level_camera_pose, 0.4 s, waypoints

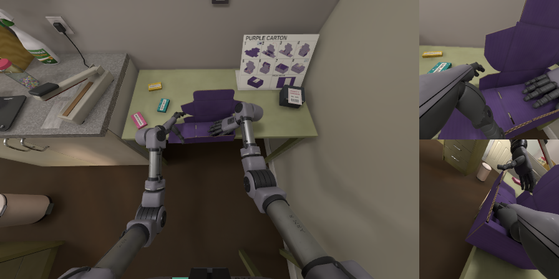R 105 738 362, 4 100 -2, -100 5 3, 31, tips 56 104 75, 30 143 97, 5 155 100, -20 145 97, -44 123 85. L -133 676 367, 67 74 4, 6 0 -100, 96, tips 15 38 107, 29 -132 104, 5 -133 105, -19 -133 102, -45 -125 82. Base. Head 0 66. Camera 1511, 0 91 41, 100 0 0
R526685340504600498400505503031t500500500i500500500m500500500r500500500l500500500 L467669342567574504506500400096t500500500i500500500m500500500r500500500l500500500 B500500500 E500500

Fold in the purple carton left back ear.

R526687340508600496400509504015t501500500m500488513 L466669341567574504506500400096l500500501
